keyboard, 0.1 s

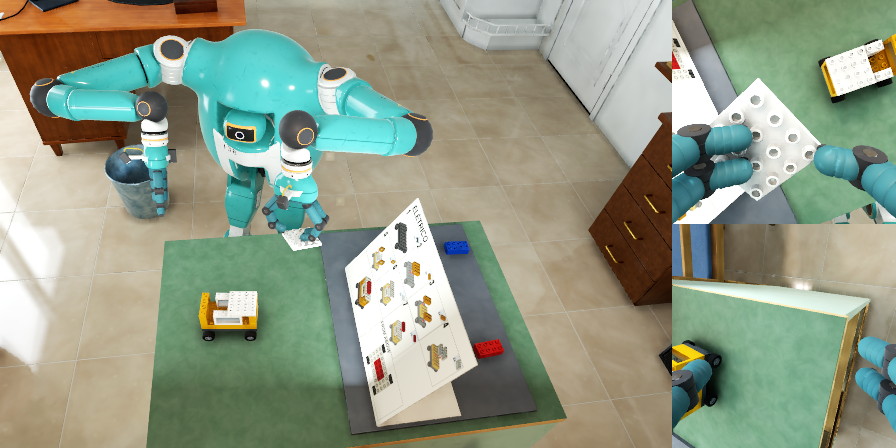R -368 945 870, 2 88 -47, -30 45 84, 99, tips 0 -59 146, 12 58 147, -12 58 147. L -27 818 680, -1 96 -29, -94 9 33, 36, tips 0 27 130, 12 -27 131, -12 -27 131. Base. Camera 1964, 6 75 66, 100 -8 0

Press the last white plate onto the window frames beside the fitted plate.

L> a20 f13 s4 i2 e2 l1 x15
